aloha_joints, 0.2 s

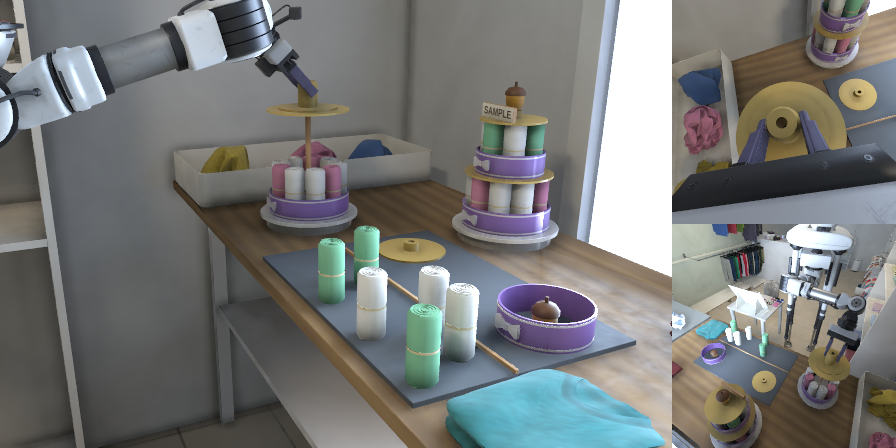R joints 26 106 -87 89 -116 89 83, 894 135 293, 63 -24 -74, -35 -94 2, 41. Torso joints 647. Base. Camera 33 -964 449, 62 72 -31, 76 -65 0
[0.447, 1.849, -1.516, 1.549, -2.027, 1.560, 1.449, 0.38, 0.647, 0.000, 0.000, 0.000]

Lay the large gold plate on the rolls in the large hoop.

[0.453, 1.815, -1.548, 1.575, -2.060, 1.539, 1.481, 0.28, 0.647, 0.000, 0.000, 0.000]
